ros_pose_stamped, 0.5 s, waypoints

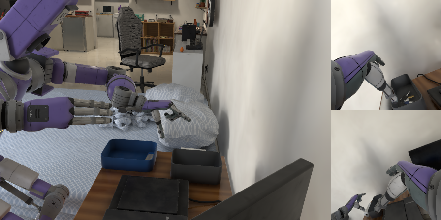R 462 -250 350, 42 83 -37, 90 -33 29, 96, tips 15 -12 123, 21 106 124, 4 106 125, -13 107 122. L 658 59 182, 61 -14 -78, -79 -8 -61, 70, tips 15 13 123, 15 -101 125, 6 -43 74, -10 -40 66. Camera 689 -830 590, -7 93 -36, 100 9 3
right_pose: {position: {x: 0.4616, y: -0.2504, z: 0.3501}, orientation: {x: -0.629, y: -0.540, z: -0.518, w: 0.213}}
right_gripper: {position: 0.0960}
right_thumb: {thumb_x: 0.0149, thumb_y: -0.0120, thumb_z: 0.1231}
right_index: {index_x: 0.0211, index_y: 0.1056, index_z: 0.1242}
right_middle: {middle_x: 0.0039, middle_y: 0.1063, middle_z: 0.1253}
right_ring: {ring_x: -0.0126, ring_y: 0.1067, ring_z: 0.1216}
left_pose: {position: {x: 0.6585, y: 0.0595, z: 0.1818}, orientation: {x: -0.675, y: 0.658, z: -0.285, w: 0.172}}
left_gripper: {position: 0.0699}
left_thumb: {thumb_x: 0.0149, thumb_y: 0.0125, thumb_z: 0.1229}
left_index: {index_x: 0.0152, index_y: -0.1012, index_z: 0.1251}
left_middle: {middle_x: 0.0062, middle_y: -0.0435, middle_z: 0.0742}
left_ring: {ring_x: -0.0100, ring_y: -0.0400, ring_z: 0.0660}

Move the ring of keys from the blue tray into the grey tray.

finished: true
